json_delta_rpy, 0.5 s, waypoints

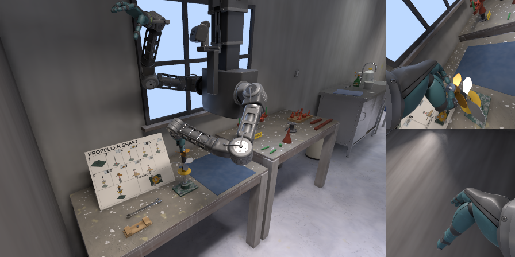R 566 4 936, 70 42 -57, 56 18 81, 96, tips 15 -12 123, 21 106 124, 4 106 125, -13 107 122. L 320 -22 270, -1 0 -100, 64 77 0, 11, tips 16 -28 106, 17 -65 108, 6 -45 63, -10 -43 56. Base. Camera 920 897 851, -55 -75 -37, -80 60 -3

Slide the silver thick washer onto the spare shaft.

{"right": {"position": {"x": -0.1, "y": 0.0, "z": -0.2}}, "left": {"position": {"x": 0.4, "y": 0.3, "z": -2.3}, "rotation": {"roll": 0.1, "pitch": 0.0, "yaw": 0.0}, "grip": 0.20, "thumb": {"thumb_x": -0.9, "thumb_y": 7.6, "thumb_z": 0.6}, "index": {"index_x": -0.8, "index_y": -7.7, "index_z": -0.1}, "middle": {"middle_x": 0.0, "middle_y": 0.5, "middle_z": 1.5}, "ring": {"ring_x": 0.0, "ring_y": 0.5, "ring_z": 1.0}}, "base": {"forward": -0.2, "left": 0.0, "turn_left": 0.0}}
